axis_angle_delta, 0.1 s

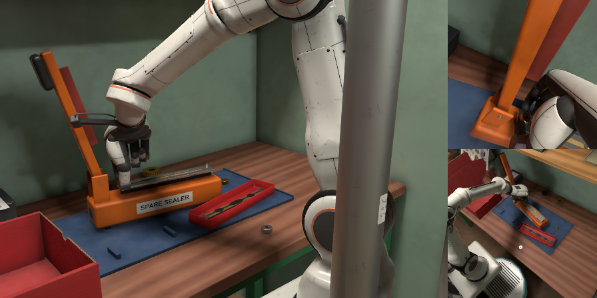R 637 110 99, 3 -1 -100, 95 -32 4, 12, tips 25 43 155, 25 91 156, 9 62 105, -14 57 94, -31 56 84. Camera -309 541 507, 75 -59 -30, -62 -78 -1

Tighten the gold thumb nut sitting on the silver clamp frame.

position: -1.2 -0.7 -0.1; rotation: 0.88 0.10 0.46 0.1; gripper: 1.1; thumb: 0.0 0.0 0.0; index: 0.0 -0.1 0.0; middle: 0.0 0.0 0.0; ring: 0.0 0.0 -0.1; little: 0.0 0.0 0.0
